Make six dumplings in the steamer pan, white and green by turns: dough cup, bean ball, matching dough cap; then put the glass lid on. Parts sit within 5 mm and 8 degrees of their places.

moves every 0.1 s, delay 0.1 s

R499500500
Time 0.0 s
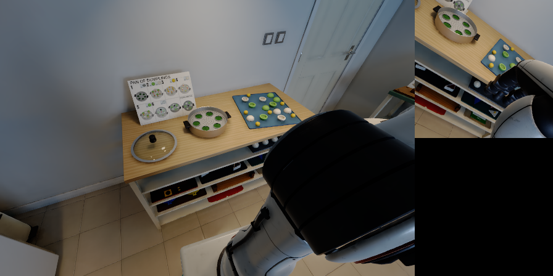C544 R612608330500600500471500596136t521485675i530648677m506649678r482650673l460647646e529533266

B502498500
B506493500
B511486500
R501500502 B517479500
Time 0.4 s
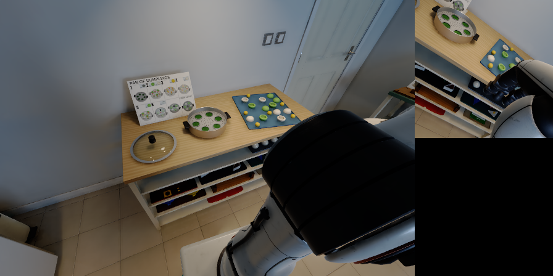C544 R612607331500600500471500596136t521484675i530648677m506649678r482650673l460647646e529533266

B522472500
B527466500
B532461500
B536456500
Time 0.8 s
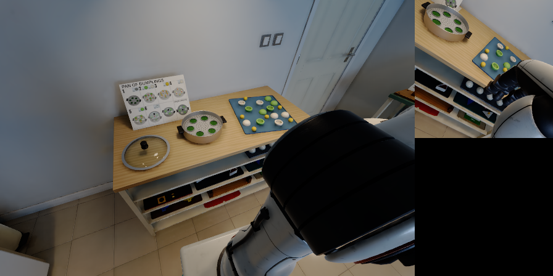C544 R612607331500600500471500596136t521484675i530648677m506649678r482650673l460647646e528533264

B539452500
B541450501
B543447501
B544446500
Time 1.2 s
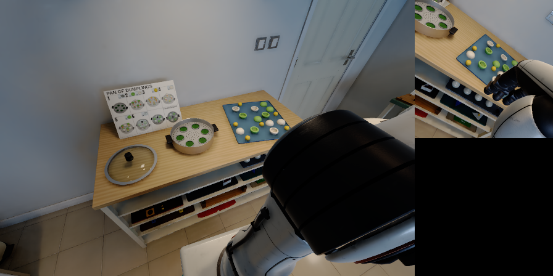C544 R612607331500600500471500596136t521484675i530648677m506649678r482650673l460647646e527533263

B543446500
B543447500
B543447500
B541450500
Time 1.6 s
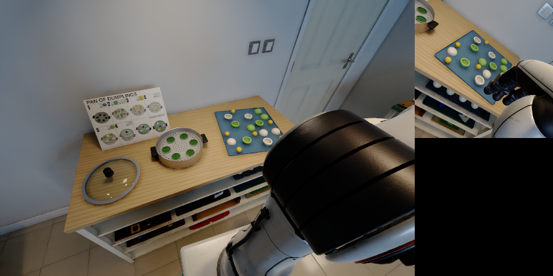C544 R612607331500600500471500596136t521484675i530648677m506649678r482650673l460647646e527533263

B537454500
B533459500
B530463500
B526468501
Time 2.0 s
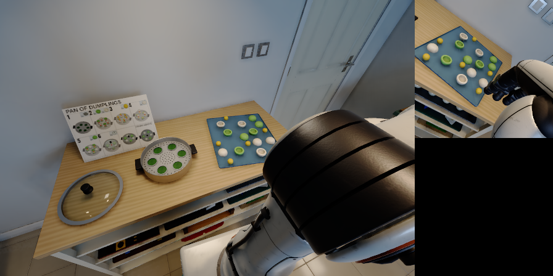C544 R612608331500600500471500596136t521484675i530648677m506649678r482650673l460647646e528533264

B520475501
B514482500
B509489500
hold
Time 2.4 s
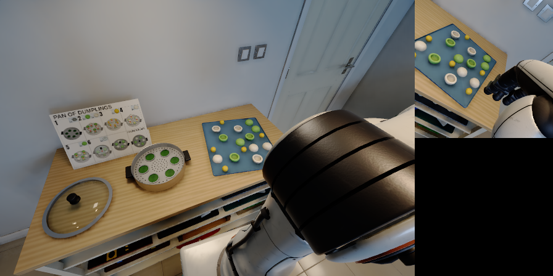C544 R612608330500600499471500596136t521484675i530648677m506649678r482650673l460647646e528533265

hold
hold
hold
hold
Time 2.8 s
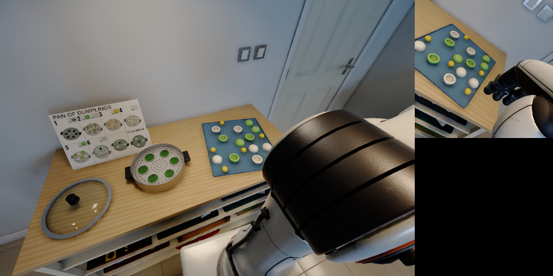C544 R612607331500600500471500596136t521484675i530648677m506649678r482650673l460647646e529533266

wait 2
Ri499500500m500491500r500498500
Ri496500500m500463493r500472500l501489505
Ri493500500m501429466r501427480l505450508
Ri493500499m503430436r503416438l510416479
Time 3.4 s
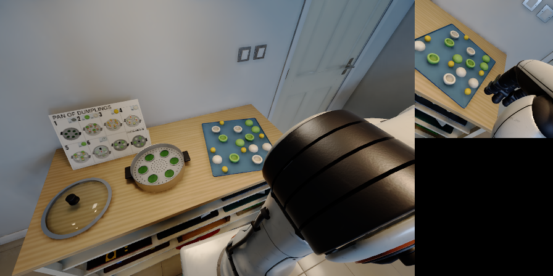C544 R612608331500600500471500596134t521485675i528648677m506632677r482640673l460644648e529533266

Rm503461446r503448428l509428439
Rm502489473r502485455l508470440
Rm500497490l500499467
Rm500499493r501500497l500501489
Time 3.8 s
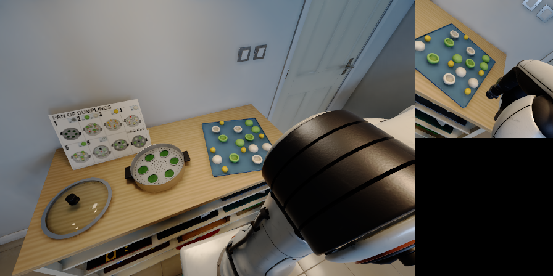C544 R612607331500600500471500596097t521484675i521643678m509563613r485557601l470554597e529533266

R498500501t500502501i500499500r500501494l500500494
R494500508500499500500t500508501i500493500
R488499517t500511501i500492499
R480499528500498500500t500513501i500492499
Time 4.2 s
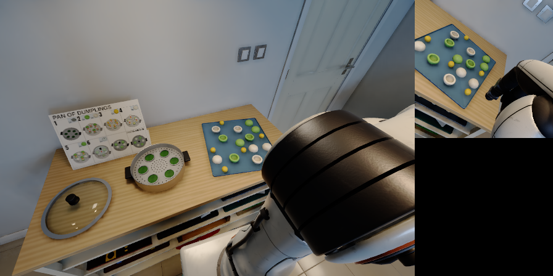C544 R611608332500600500471500596092t522487676i521639679m509562606r486557595l470556585e529534266

R473499536500497500500i500491500
R470500541500497500500i500488500
R469499542501497500500t500503498i500488500
R469499542502497500500t500509500i500489500
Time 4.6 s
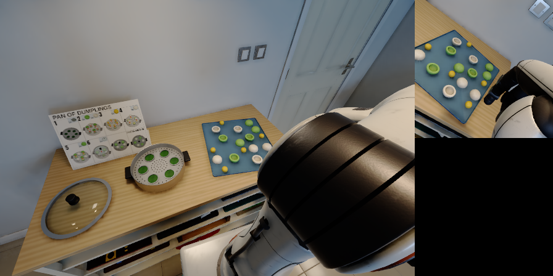C544 R601608346500600498467502594072t522500677i521625678m509562606r486557594l470556585e528533265

R469500542502497500500t500511500i500495500
R470504541502497500500t500511500i500497500
R470508541502497500500t500510500
R471516539502497500500t500502500i500494500m500500499
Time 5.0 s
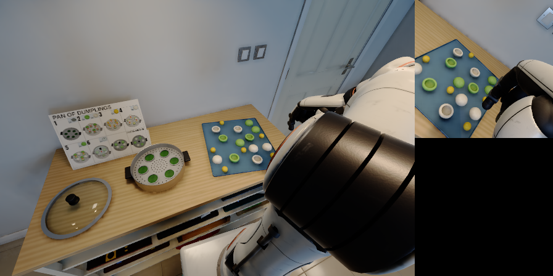C544 R588608364500600498463502593055t522512677i522615678m509562606r486557594l470556585e529533266

R474524536502497500500t500513499i501482498m500500496r500501497l501500497
R478533531502497500500t500503500i500501500m501500500r500501500l501500500
R481539526502498500500m500500501r500500501
R484545521502498501500m500500502
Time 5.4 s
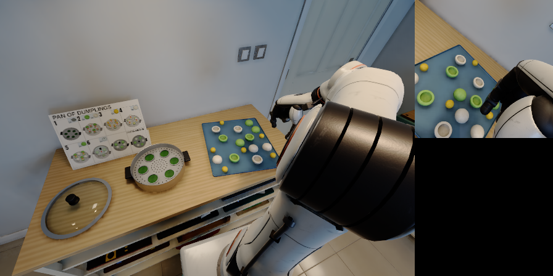C544 R577618380500600498458502591039t522523676i522604677m509562603r486557592l470556583e534534272

R488548517503497501500
R491549512503497500500
R493550509502497500500
R495551507501497500500
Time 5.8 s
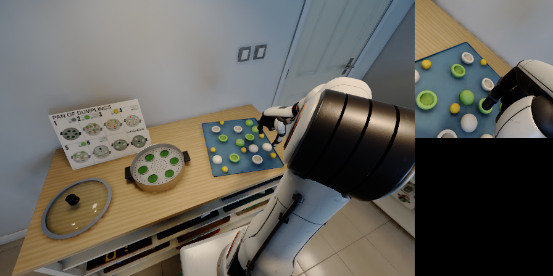C544 R571639388500600499455501589047t522519677i521614678m509562605r486557594l470556584e539535280

R497551505501498500500
R497549502502498500500
R498543501502497499500
R499533500
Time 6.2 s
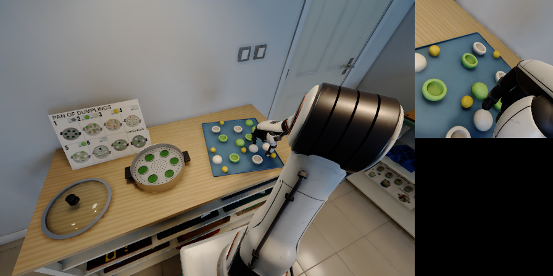C544 R569660390499600499451501587047t522519677i521614678m509562605r486557594l470556584e545538291

R500523499501499500500
R500511498501499500500
R500503499
hold
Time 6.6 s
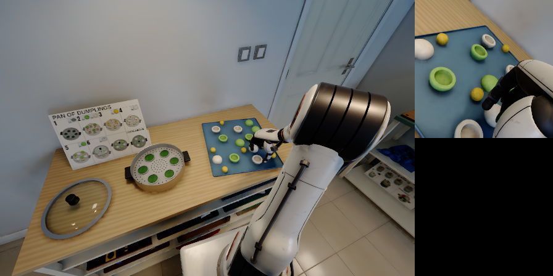C544 R569671390500600499449500586047t522519677i521614678m509562605r486557594l470556584e548541297

hold
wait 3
R500499498
hold
R499499499
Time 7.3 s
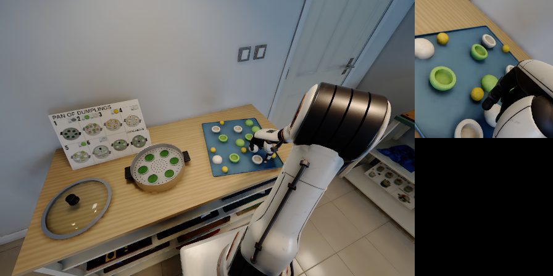C544 R569671390500600500449500586047t522519677i521614678m509562605r486557594l470556584e548541297

hold
R500501500t500506500i500497500
R501512499t500508500i500495500
R502523499i500495500
R501523499t500505500i500495500
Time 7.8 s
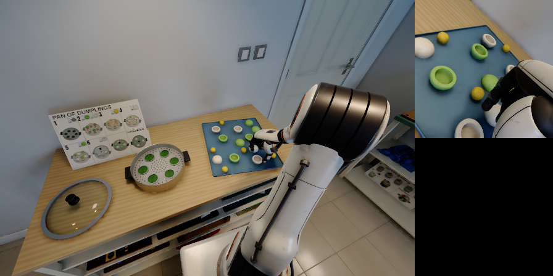C544 R569673390500600500449500586041t522524677i521611678m509562605r486557594l470556584e549542298

R500515499t500504500i500495500
R499507499t500504500i500495500
Rt500505500i500495500
Rt500505500i500495500
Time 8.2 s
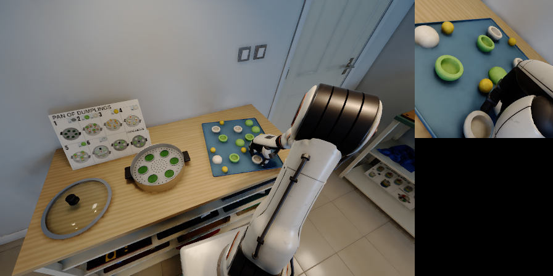C544 R569681390500600499449500586032t522530677i522605678m509562605r486557594l470556584e552544302

Rt500501499i500498499
R500499499t500503499i500496499m500500497r500500497l500500498
Rm500500495r500500496l500500496
Rt500504500i500496500r500500496
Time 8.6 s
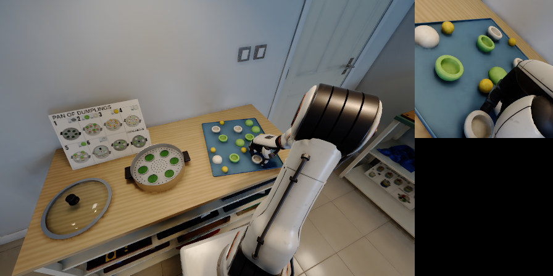C544 R569681390500600500449500586030t522531677i522603678m509562604r486557593l470556584e552544302

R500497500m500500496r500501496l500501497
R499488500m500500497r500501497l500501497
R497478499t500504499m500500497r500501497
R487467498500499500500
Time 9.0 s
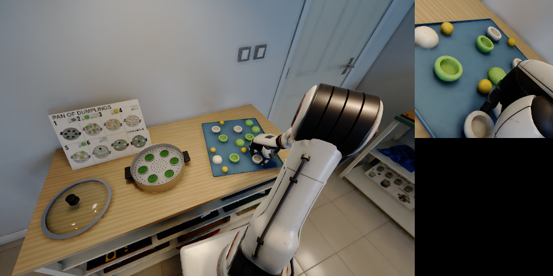C544 R569679390500600500449500586029t522532677i521602678m509562598r486558588l469557579e551543300

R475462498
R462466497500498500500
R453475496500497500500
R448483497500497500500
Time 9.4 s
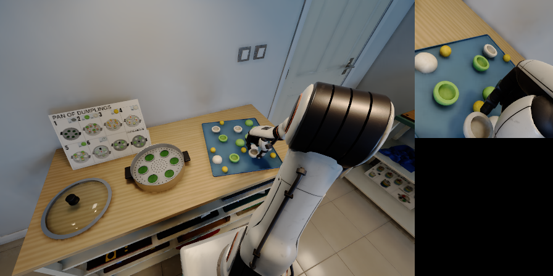C544 R559665390500600500447500585028t521533676i521602678m509562597r486558586l469557578e542538291

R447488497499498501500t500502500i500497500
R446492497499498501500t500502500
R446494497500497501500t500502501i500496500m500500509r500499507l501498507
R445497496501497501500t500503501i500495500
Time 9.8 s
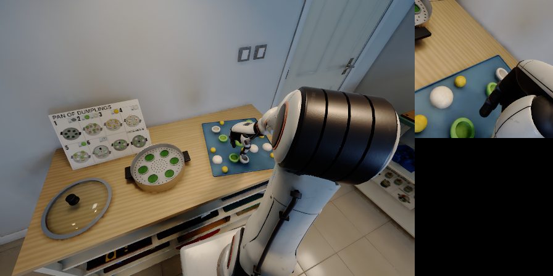C544 R537659388501600500445501583022t522536676i522598678m509562597r486558586l469557578e535535283

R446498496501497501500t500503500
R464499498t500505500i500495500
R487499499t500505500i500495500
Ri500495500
